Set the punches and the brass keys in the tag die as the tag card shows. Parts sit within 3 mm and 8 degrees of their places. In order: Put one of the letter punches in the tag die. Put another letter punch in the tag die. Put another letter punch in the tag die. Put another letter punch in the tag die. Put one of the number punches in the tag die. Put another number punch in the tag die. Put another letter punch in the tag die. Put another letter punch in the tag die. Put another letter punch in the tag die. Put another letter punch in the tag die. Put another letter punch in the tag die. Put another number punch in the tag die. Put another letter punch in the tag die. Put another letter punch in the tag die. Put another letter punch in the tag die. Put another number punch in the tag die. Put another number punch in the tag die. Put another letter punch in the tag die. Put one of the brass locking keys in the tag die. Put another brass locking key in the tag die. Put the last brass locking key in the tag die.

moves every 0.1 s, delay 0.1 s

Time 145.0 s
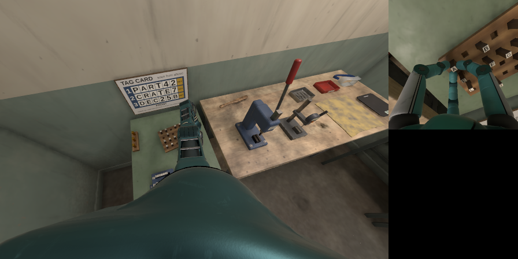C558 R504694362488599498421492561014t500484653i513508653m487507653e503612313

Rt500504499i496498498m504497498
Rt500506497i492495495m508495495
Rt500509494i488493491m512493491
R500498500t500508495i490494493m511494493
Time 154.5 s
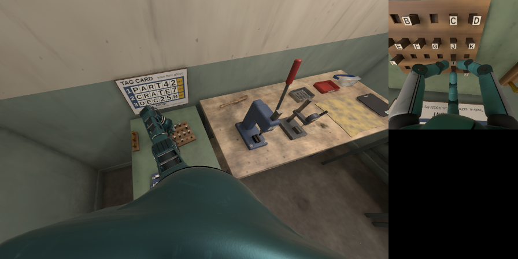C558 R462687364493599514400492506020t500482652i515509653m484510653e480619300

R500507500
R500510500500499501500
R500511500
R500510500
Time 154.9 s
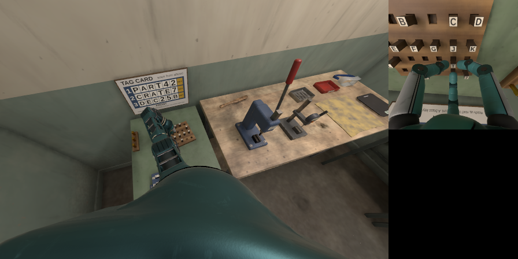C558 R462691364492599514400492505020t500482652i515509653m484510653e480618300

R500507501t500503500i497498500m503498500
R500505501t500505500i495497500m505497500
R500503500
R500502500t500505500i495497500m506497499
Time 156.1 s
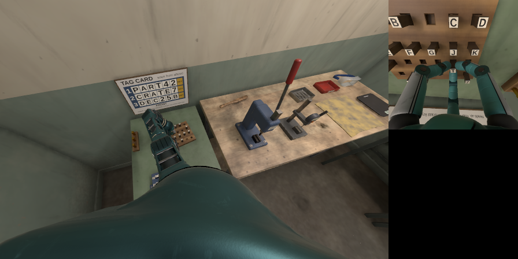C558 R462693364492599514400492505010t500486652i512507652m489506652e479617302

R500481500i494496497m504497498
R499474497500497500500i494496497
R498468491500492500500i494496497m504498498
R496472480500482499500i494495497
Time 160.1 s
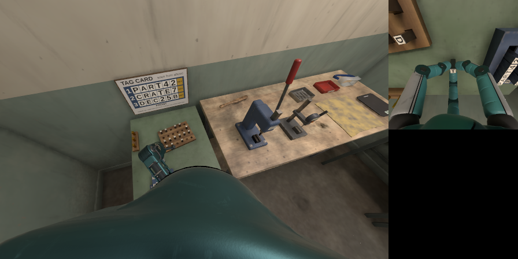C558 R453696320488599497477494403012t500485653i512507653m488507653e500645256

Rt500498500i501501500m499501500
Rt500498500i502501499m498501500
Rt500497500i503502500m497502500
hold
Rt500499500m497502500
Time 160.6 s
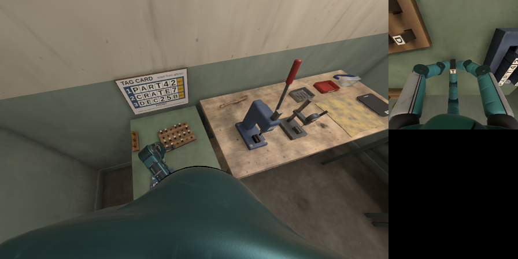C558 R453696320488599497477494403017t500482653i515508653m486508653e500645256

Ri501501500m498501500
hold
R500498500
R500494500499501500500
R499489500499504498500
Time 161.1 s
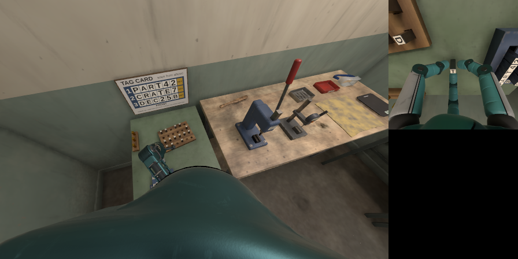C558 R453696320488599497477494403021t500481653i516509653m484510653e500645256

R499484501499510495500
R498486501498516493500
R497492501497520491500
R498497501496520489500
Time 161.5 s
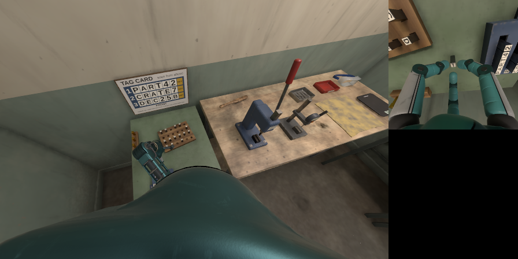C558 R453690320493600496463494407021t500481653i516509653m483510653e496644260

R498499502495519491500
R499500502495516493500
R500500501496513494500
R500500500497509496500
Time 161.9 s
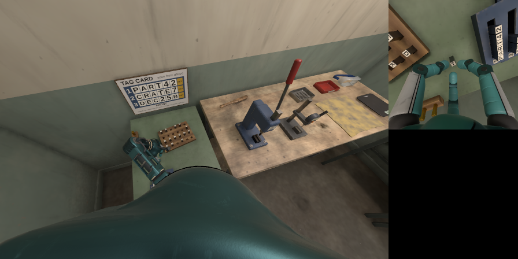C558 R453689320505599490438495422021t500481653i516509653m483510653e487640267

R499500500498506497500
hold
hold
hold
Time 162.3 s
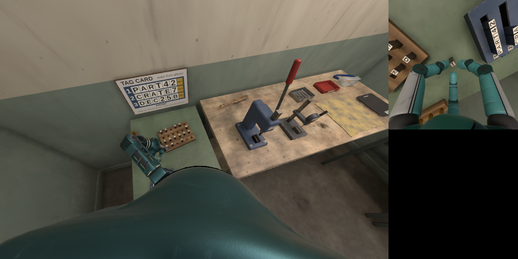C558 R452689320508599486430496429021t500481653i516509653m483510653e483638271

R501503500500501500500
R501506500500502500500
R500509500
R500510501
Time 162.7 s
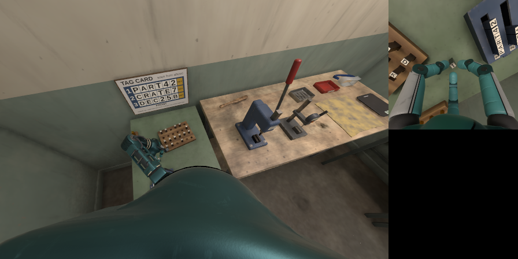C558 R453691320508599486429496430021t500481653i516509653m483510653e483638271

R500509501
R500507500t500503500i496498500m503498500
R500505500t500506500i495497500m505497500
R500503500i495497500
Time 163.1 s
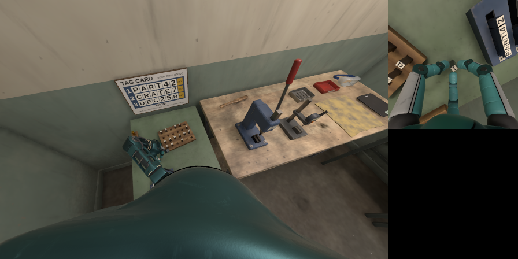C558 R453695320508599486429496430018t500483653i515509653m484509653e483638271

Rt500506499i494497499m506497499
Rt500502499i497498498m503498498
Rt500505497i493496496m507496496
Rt500508496i489494494m511494494
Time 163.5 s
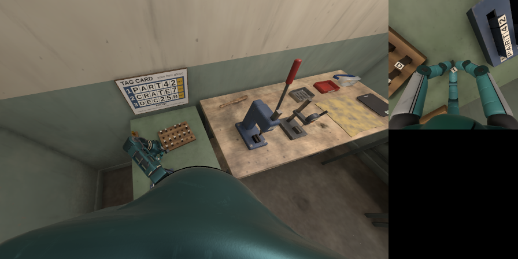C558 R452695321508599486429496430011t500486653i512507653m487507653e483638271

Rt500509496i488493494m512493494
R500495500t500507496i490494494m510494494
R500490500t500506497i491495495m510494495
R500482500i492495495m509495495
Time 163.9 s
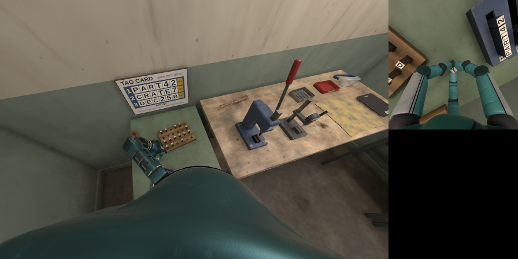C558 R452693321508599486429496430010t500487652i511506653m488507653e483638271

R501474499500499500500i492496496
R502468494501493501500
R504467488502485502500t500505498m508495496
R508477477503472502500i493496496
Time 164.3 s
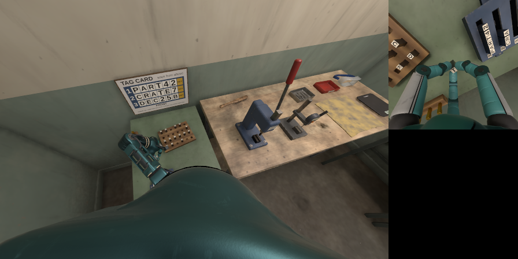C558 R453682319508599488434496425010t500487652i511506653m488507653e484638269

R512488468502461502500
R514495464501457502500
R514498465501458502500
R512500468501461502500
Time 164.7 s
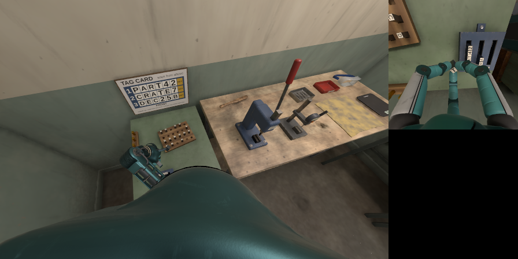C557 R459677304509600497493498400010t500487652i511507652m488507653e501646252

R511500471500464501500
R510500475500468501500
R509501477500471501500
R507503480499476501500
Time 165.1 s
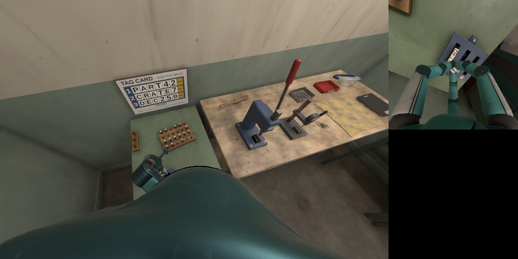C558 R463677294508600502537499407010t500487652i511507652m488507653e512647243

R506505484499480501500
R505507488499484501500
R504509491500488500500
R502509494500492500500
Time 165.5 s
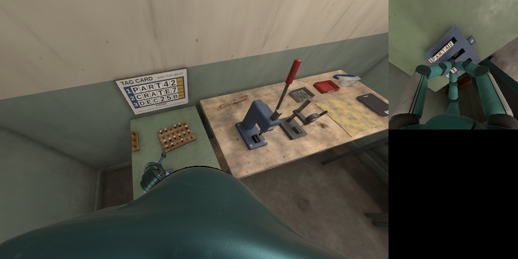C558 R465680287507600504564499423010t500487652i511506652m488507653e523645235

R501507497
hold
R500501500500500500500
hold
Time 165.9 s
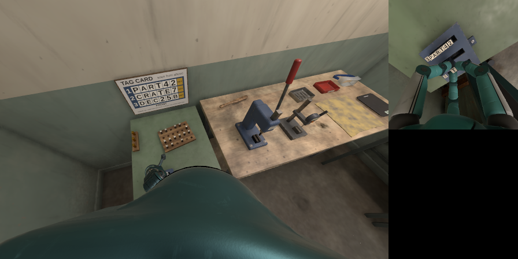C558 R466682286506600504566499425010t500487652i511506652m488507653e525645234

hold
R504503501499502506500
R507506502498504511500
R506509501498503509500
R502512499500500503500
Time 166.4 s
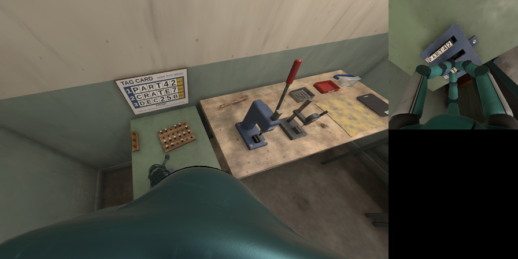C558 R467684287496600501563504423010t500487652i511506652m488507653e527643229

R499514499
R498513500501499499500
R499511500
R499509500501498500500
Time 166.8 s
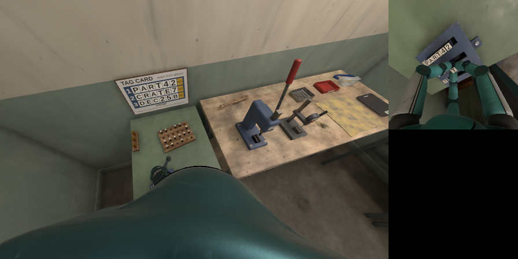C558 R467690286496600502564504424010t500487652i511506652m488507653e529643228

R498506499501497499500
R497504499501497499500
R497504499i494496497m508494495
R499504500m508494495
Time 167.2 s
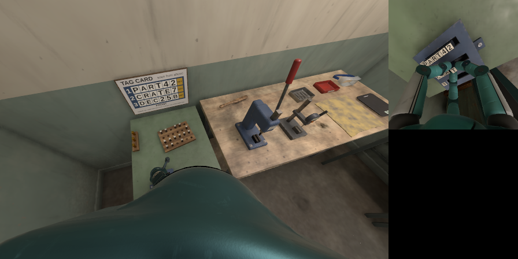C558 R466693286497600503567504426010t500487652i511506652m488507653e529643229

Rm508494495
R500501500m507494496
Rm507494496
Rm507494496
Rt500504498i495497498m506496497
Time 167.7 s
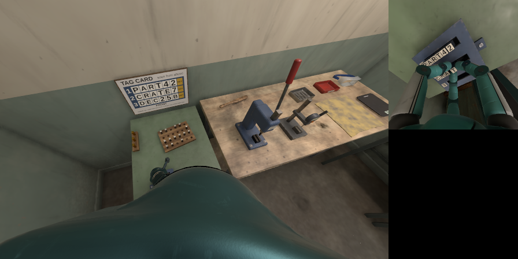C558 R466693286497600503567504426010t500487652i511507653m488507653e529643228

Rt500501499i498499499m502498499
Rt500499500i501500500m499500500
Rt500499500i501501500m499501500
Rt500498500i502501500m498501500
Rt500497500i502501500m498501500
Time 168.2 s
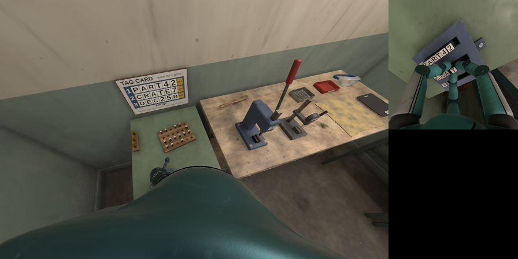C558 R466693286497600503567504426013t500485652i513507653m486508653e529643228

Rt500496500i503502500m497502500
Rm498501500
Rt500499500
hold
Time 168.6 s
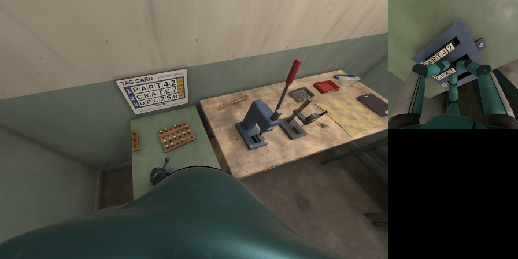C558 R466693286497600503567504426020t500481652i515509653m484509653e529643228

R500499500
R500495500500501500500
R500490500499502501500
R500484501499503501500
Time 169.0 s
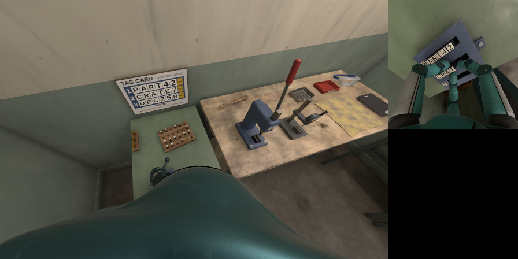C558 R466691286497600503566504425020t500482652i516509653m484509653e529643228

R501479504499506500500
R506479515499515500500
R511483527498525500500
R514491537497533499500
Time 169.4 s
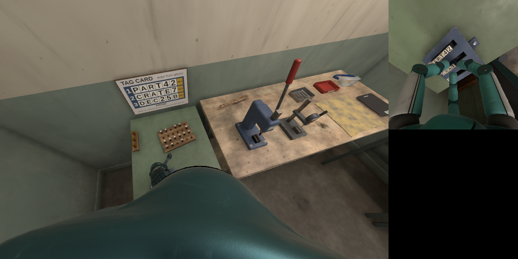C558 R468683291496600502553504415020t500482652i516509653m484509653e526644230

R516497542497539499500
R517500545498541499500
R517501545498541499500
R517500545498541499500
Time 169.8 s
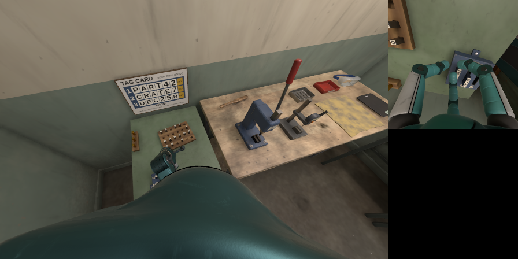C558 R475682309497600499498499400020t500482652i516509653m484509653e514646239

R518500545498541500500
R518501546498542500500
R518501545498541500500
R518500545499541501500
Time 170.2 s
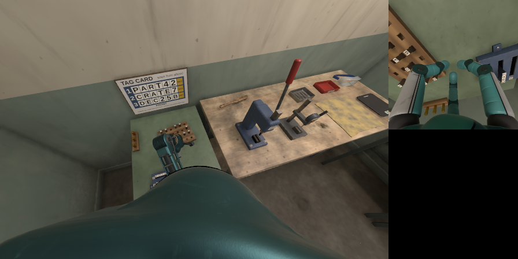C558 R483682331494600498434495425020t500482652i516509653m484509653e502644262

R518500545499541501500
R517500543499540501500
R516500541500538502500
R515500538500535502500
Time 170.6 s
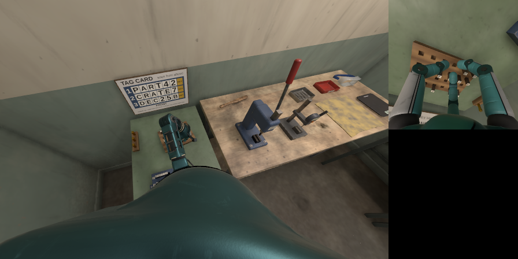C558 R490682348491600500405492470020t500482652i516509653m484509653e498639279

R514499535500532501500
R512500530501528501500
R511501527501525501500
R509503524501522501500
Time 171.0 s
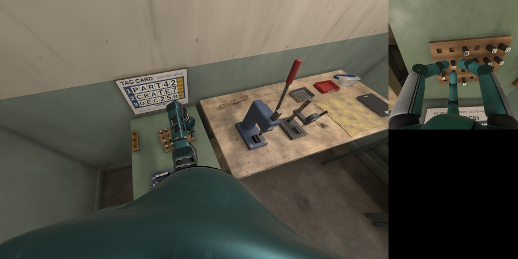C558 R496683364490599505403489521020t500482652i516509653m484509653e498625300

R508504520501519501500
R506507514501514501500
R504509511501509501500
R502508506500505500500
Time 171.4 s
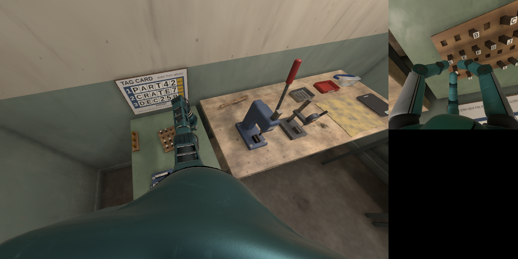C558 R498685370490599508409488540020t500482652i516509653m484509653e499618307

R501506502500503500500
hold
R500501500
hold
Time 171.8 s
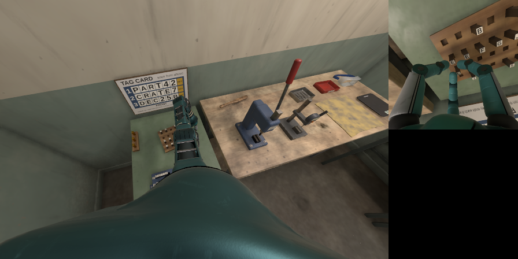C558 R499687372490599509411487544020t500482652i516509653m484509653e499614311

hold
R500503500
R501507500
R501509500
R501510500500499501500
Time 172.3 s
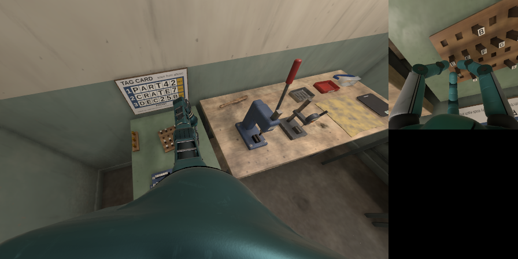C558 R499689372490599508411487544020t500482652i516509653m484509653e499614311

R500510500
R500508500500500500500t500503500i497498500m503498500
R500505500t500505500i495497500m505497500
R500502500t500505500
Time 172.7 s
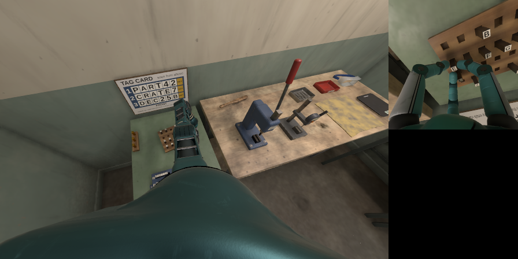C558 R499693371490599508411487543016t500484652i514508653m486508653e499611313

R500501500t500505500i495497499m505497499
Rt500501500i498499499m502499499
R500501500t500504498i494496497m506496497
Rt500507496i489494494m510494494
